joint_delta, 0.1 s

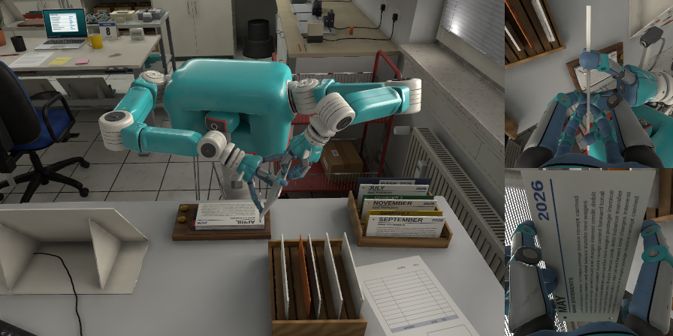R joints 95 19 -74 90 -99 27 56, 419 231 954, 8 88 -46, -74 -26 -62, 126, tips 0 -85 115, 86 0 115, 0 87 115, -86 0 114. L joints 92 85 -67 108 -49 78 -5, 421 248 1003, -4 -50 -87, 65 -67 35, 4, tips 0 8 122, 10 0 122, 0 -10 122, -8 0 122. Torso joints 322. Base. Camera 1230 325 1583, -80 -17 -57, -19 98 -2

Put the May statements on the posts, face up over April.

R498494495496494492505500t500498499i488500508m500489507r499500499 L499500500500500499499496t500491495i487500492m501512493r513500492 T501 B500500500
